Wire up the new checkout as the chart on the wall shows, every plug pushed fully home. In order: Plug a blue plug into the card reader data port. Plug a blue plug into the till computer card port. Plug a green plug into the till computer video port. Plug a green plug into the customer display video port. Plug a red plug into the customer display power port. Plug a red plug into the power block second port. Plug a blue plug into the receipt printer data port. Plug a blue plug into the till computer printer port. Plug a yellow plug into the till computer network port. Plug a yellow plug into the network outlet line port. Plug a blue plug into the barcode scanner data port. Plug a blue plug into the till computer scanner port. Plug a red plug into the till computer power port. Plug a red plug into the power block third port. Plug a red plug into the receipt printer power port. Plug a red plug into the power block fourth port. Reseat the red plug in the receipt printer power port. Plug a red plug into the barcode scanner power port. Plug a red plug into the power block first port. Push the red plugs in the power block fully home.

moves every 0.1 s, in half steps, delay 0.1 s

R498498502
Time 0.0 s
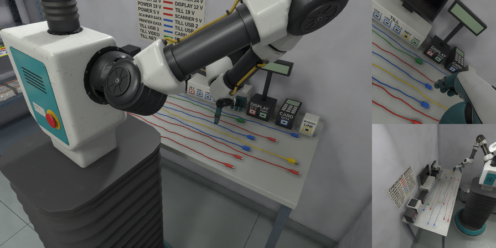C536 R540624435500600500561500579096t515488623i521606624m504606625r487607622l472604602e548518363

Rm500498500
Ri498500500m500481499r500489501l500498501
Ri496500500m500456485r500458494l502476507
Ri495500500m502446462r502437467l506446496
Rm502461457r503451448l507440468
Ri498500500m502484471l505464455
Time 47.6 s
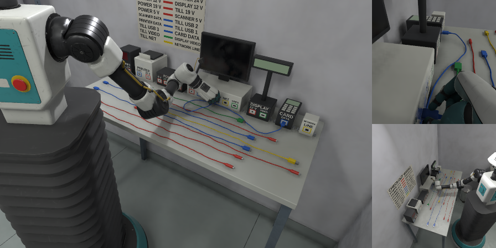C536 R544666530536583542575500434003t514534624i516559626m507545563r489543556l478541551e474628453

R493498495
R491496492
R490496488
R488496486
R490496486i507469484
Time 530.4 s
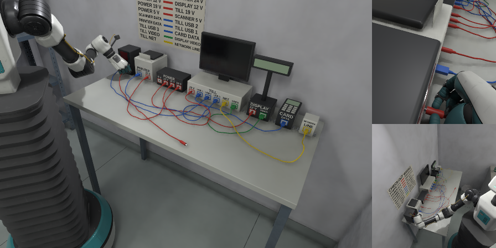C536 R418671612517590540578512439000t515535606i519556608m506545563r490543556l478541551e385625529

R505502507
hold
R505498505t507518490
R505492507
hold
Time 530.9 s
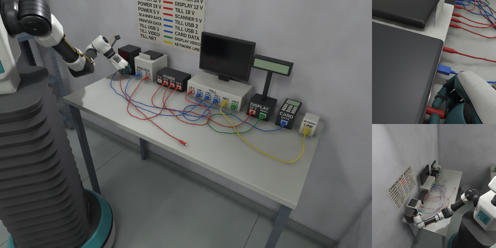C536 R418671613517590540578513439000t516535606i519556608m506545563r490543556l478541551e385624530

hold
R505496505
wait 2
R502496500
R497496495t505514493i503486491
R497496495t502505498i501495497
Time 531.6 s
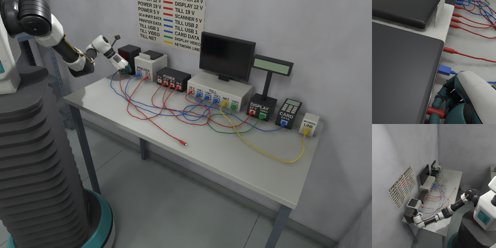C536 R418671613517590540578513439000t516535606i519556608m506545563r490543556l478541551e385625530

Rt499499500i500501500
R499496496t499496501i499503500
Rt499494501i499505500
Rt500492501i499509499m500499505r500498504l500500503
Rt501492501i499506499m500498507r500499503l500499503
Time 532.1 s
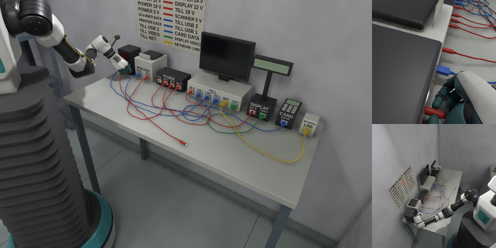C536 R419671612517590540578513438005t516532606i518560608m506545563r490543556l478541551e385625529

Ri500503500m500499507r500498506l501498506
Rt501496500m500500506r500499504
Rt501498500m500501504r500500504l500500503
R496494497r500500502l500500502
R495478493t501500500m500500501r500500502
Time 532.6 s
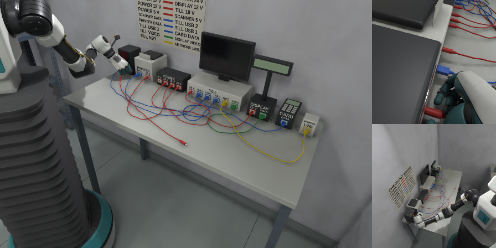C536 R418671612517590540578513439014t518525606i518565608m506543573r490541563l478540558e385625529

R492460488t500498500i500502500m500500501r500500502
R492450476496492497500t499502500r500500502l500500501
R492454466491482494500r500499501
R496466465485474491500
R501476470483470491500t500501500
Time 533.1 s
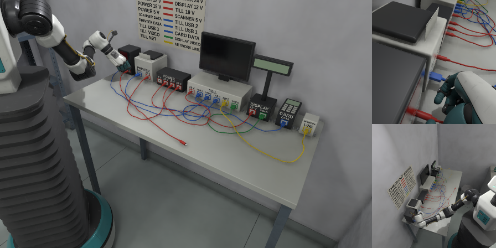C536 R416662607516591538583508445014t517526607i518567608m506544574r490540566l478539560e387629523

R505480474481468491500
R507482475481466491500
R505484472483466491500
R503486472483466491500
R503486472483466491500
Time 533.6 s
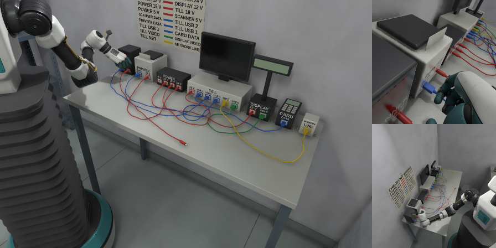C536 R418658600514595527596495471013t517527607i518567608m506544574r490540566l478539560e392632515

R503488472481466491500
R505490470481466491500
R505492470483468491500
R503494470483466491500
R503496470483466493500
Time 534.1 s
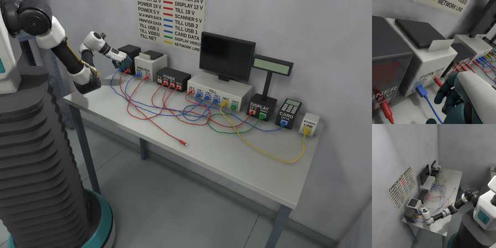C536 R419656593515598516599485502013t517527607i518567608m506544574r490540566l478539560e397635506

R503496470481468491500
R503496470481468491500
R503498472483466491500
R503498472483466493500
R503498470481466491500
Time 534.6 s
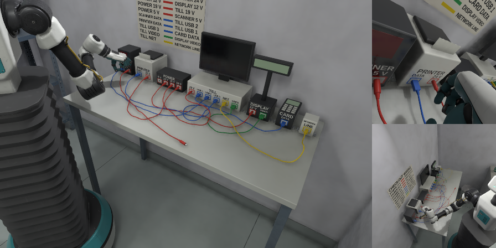C536 R420656586518598506593480531013t517527607i518567608m506544574r490540566l478539560e403635499

R501498470481466491500
R501498470483466491500
R503498470483466491500
R503500470481466491500
R503500472483468493500
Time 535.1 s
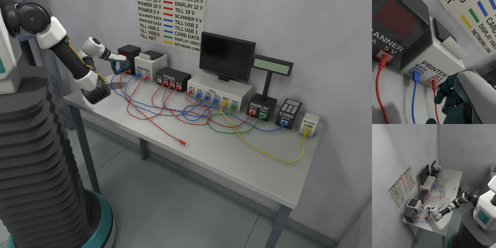C536 R422656577527596497575481563013t517527607i518567608m506544574r490540566l478539560e413633487

R501502472483468493500
R501502472481466491500
R501504472481466491500
R501506472483466491500
R501508472483468493500
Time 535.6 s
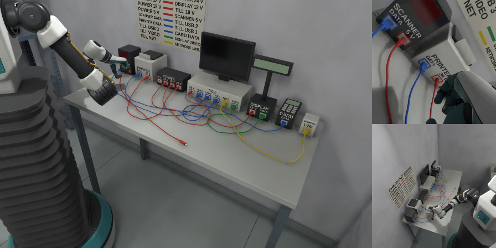C536 R423658570536593491552488585013t517527607i518567608m506544574r490540566l478539560e424627479

R501508472481466493500
R501508472481466491500
R501508474483468491500
R499504484491480496500
R497500495496492499500
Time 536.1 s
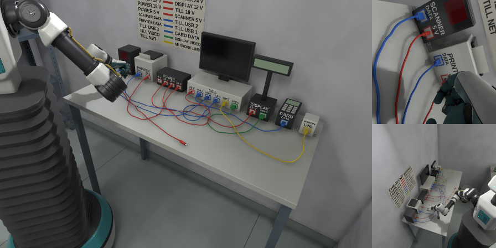C536 R425660562546588489525499597013t517527607i518567608m506544574r490540566l478539560e434618473

hold
hold
hold
hold
hold
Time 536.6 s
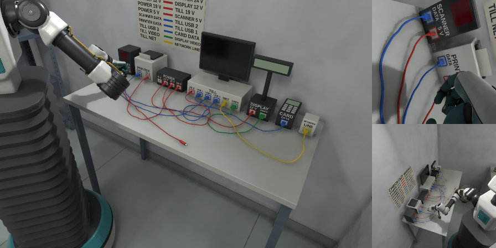C536 R425660562545588489524500597013t517527607i518567608m506544574r490540566l478539560e435618473

R499498504
hold
hold
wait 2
B497498496
B492495488
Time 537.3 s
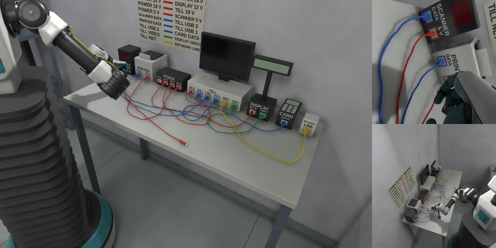C536 R425660562546588488524500597013t517527607i518567608m506544574r490540566l478539560e435618473

B486491479
B481487471
B475484464
B471482457
B467480452
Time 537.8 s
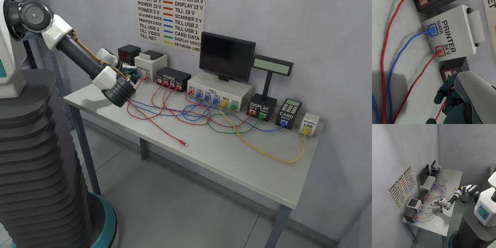C536 R443660546544588484534500594013t517527607i518567608m506544574r490540566l478539560e443617459

B465478447
B463477444
B461477443
B461476443
B462477444
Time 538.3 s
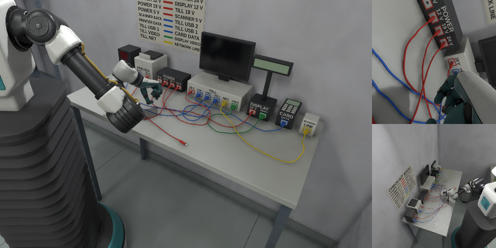C536 R477660501539588475554500584013t517527607i518567608m506544574r490540566l478539560e458618413

B465478448
B467480452
B471482457
B475484463
B480487471
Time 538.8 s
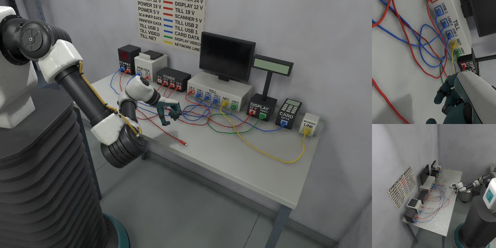C536 R494660465535588469566500575013t517527607i518567608m506544574r490540566l478539560e461618385

B485491478
B492495487
hold
hold
hold
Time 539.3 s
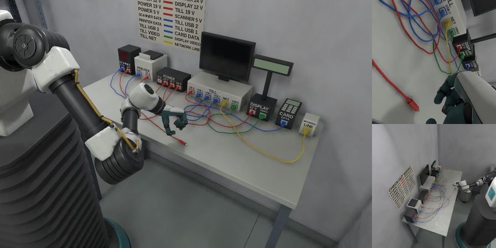C536 R499660453533588467570500571013t517527607i518567608m506544574r490540566l478539560e461619371

hold
R498498498
hold
hold
hold
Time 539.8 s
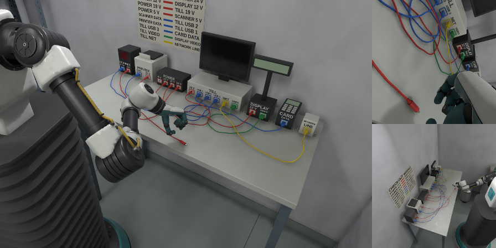C536 R499660453533588467570500571013t517527607i518567608m506544574r490540566l478539560e462618371

hold
R511530508
R520562512
R522566512500498500500
R515550509
